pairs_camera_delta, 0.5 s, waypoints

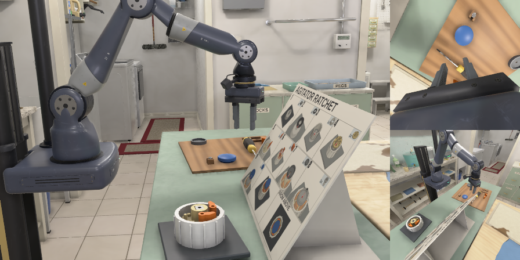R 153 -14 1215, 3 97 23, -88 -8 46, 40. Base. Camera 1269, -3 -97 -23

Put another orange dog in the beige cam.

position x=+86 y=-23 z=+138 rotation rx=+0.8 ry=+10.6 rz=+2.3 grip=+6 | base forward=+0 left=+0 turn_left=+0.0
